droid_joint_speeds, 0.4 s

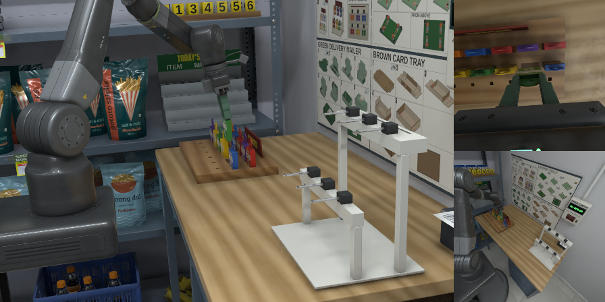R joints -45 39 80 -9 53 50, 516 332 173, 17 0 -98, 0 -100 0, 31. Torso joints 525. Base. Camera 200 -1248 504, 19 95 -27, 98 -21 -6

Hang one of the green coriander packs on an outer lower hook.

[0.19, -0.32, 0.22, 0.04, 0.07, -0.22, 1.00, 0.000, 0.000, 0.000, 0.000]
